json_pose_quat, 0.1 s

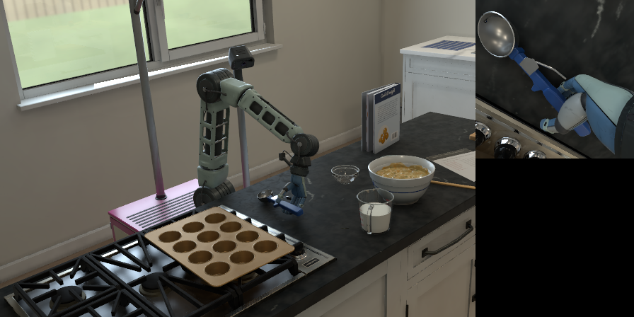R 689 -95 928, -3 -86 -51, 8 50 -86, 38, tips 12 14 104, 18 65 105, 3 64 105, -10 65 102, -23 67 92. Camera 2001 -1278 1780, -74 57 -36, 63 77 -8
{"arm": {"position": [0.689, -0.095, 0.928], "rotation": [0.006, 0.043, 0.867, -0.496], "gripper": 0.038, "thumb": [0.012, 0.014, 0.104], "index": [0.018, 0.065, 0.105], "middle": [0.003, 0.064, 0.105], "ring": [-0.010, 0.065, 0.102], "little": [-0.023, 0.067, 0.092]}}

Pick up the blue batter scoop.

{"arm": {"position": [0.690, -0.096, 0.924], "rotation": [-0.012, 0.065, 0.901, -0.429], "gripper": 0.040, "middle": [0.003, 0.067, 0.105], "ring": [-0.010, 0.066, 0.102], "little": [-0.023, 0.068, 0.092]}}
